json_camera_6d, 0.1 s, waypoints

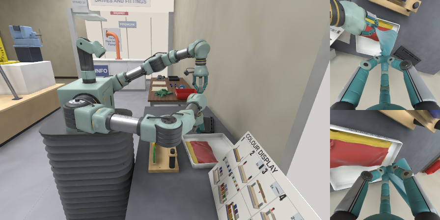R 173 109 950, 9 62 78, 11 -78 62, 0, tips 0 -4 148, 8 7 148, -6 5 148. L 205 -112 944, 5 93 37, -77 -20 61, 0, tips 0 7 148, 6 -5 149, -7 -5 149. Base. Camera 617, 1 -93 -37
{"right": {"position": [0.173, 0.109, 0.950], "rotation": [-0.990, -0.034, 0.140, 0.114, -0.780, 0.615], "gripper": 0.000, "thumb": [0.000, -0.004, 0.148], "index": [0.008, 0.007, 0.148], "middle": [-0.006, 0.005, 0.148]}, "left": {"position": [0.205, -0.112, 0.944], "rotation": [-0.635, 0.316, -0.705, -0.771, -0.198, 0.605], "gripper": 0.000, "thumb": [0.000, 0.007, 0.148], "index": [0.006, -0.005, 0.149], "middle": [-0.007, -0.005, 0.149]}, "base": [0.000, 0.000, 0.000]}

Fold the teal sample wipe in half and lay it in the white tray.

{"right": {"position": [0.178, 0.096, 0.935], "rotation": [-0.990, -0.034, 0.140, 0.114, -0.780, 0.615], "gripper": 0.006, "thumb": [0.000, 0.011, 0.140], "index": [-0.008, -0.004, 0.137], "middle": [0.011, -0.006, 0.137]}, "left": {"position": [0.205, -0.111, 0.949], "rotation": [-0.621, 0.320, -0.715, -0.782, -0.195, 0.592], "gripper": 0.007, "thumb": [0.000, -0.008, 0.140], "index": [-0.013, 0.007, 0.136], "middle": [0.010, 0.006, 0.137]}, "base": [0.000, 0.000, 0.000]}
